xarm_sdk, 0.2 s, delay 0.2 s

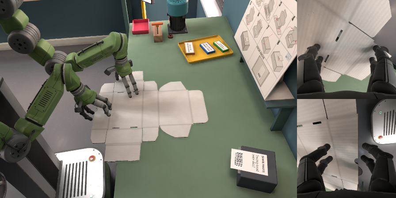R 326 -14 835, 34 -6 -94, -91 22 -35, 80, tips 19 -48 147, 18 48 147, -18 48 147, -18 -48 147. L 462 145 834, 2 1 -100, -36 93 0, 126, tips 18 75 146, 18 -74 146, -18 -74 147, -18 74 147. Base. Camera 505 -746 1633, 5 69 -72, 99 -15 -8
right.set_servo_cartesian([326.1, -13.7, 835.0, -159.8, 1.5, -103.2])
right.set_gripper_position(539)
right.move_thumb(18.7, -48.3, 147.1)
right.move_index(18.4, 47.7, 147.0)
right.move_middle(-18.4, 47.9, 147.0)
right.move_ring(-18.4, -47.6, 146.7)
left.set_servo_cartesian([462.0, 145.4, 834.3, 180.0, 1.0, -158.7])
left.set_gripper_position(850)
left.move_thumb(18.3, 75.0, 146.4)
left.move_index(18.4, -74.4, 145.9)
left.move_middle(-18.4, -74.0, 146.5)
left.move_ring(-18.4, 74.3, 147.2)
base.move(0.0, 0.0, 0.0)

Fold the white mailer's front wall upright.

right.set_servo_cartesian([349.7, -17.1, 846.6, -160.0, 1.8, -103.4])
right.set_gripper_position(542)
right.move_thumb(18.7, -48.4, 147.3)
right.move_index(18.4, 48.1, 147.0)
right.move_middle(-18.4, 48.3, 147.0)
right.move_ring(-18.4, -48.0, 146.7)
left.set_servo_cartesian([457.2, 146.7, 818.3, 180.0, 0.1, -158.0])
left.set_gripper_position(798)
left.move_thumb(19.4, 63.0, 150.4)
left.move_index(18.4, -64.2, 149.6)
left.move_middle(-18.4, -68.4, 148.0)
left.move_ring(-18.4, 71.9, 148.4)
base.move(-0.1, 0.2, 0.0)
